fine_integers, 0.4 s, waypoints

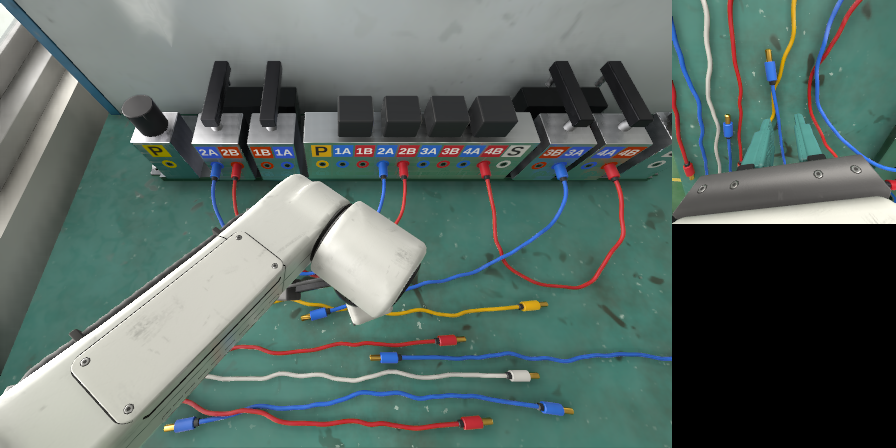R 576 166 87, 5 0 -100, 94 34 4, 30. Base. Head 0 67. Camera 500 195 543, 39 0 -92, 0 -100 0
57619,16607,8671,17850,25391,445,3023,0,0,0,-11,11706

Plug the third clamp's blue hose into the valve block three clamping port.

54609,24722,6455,20103,22152,2102,3023,-3,-1,0,-13,11705
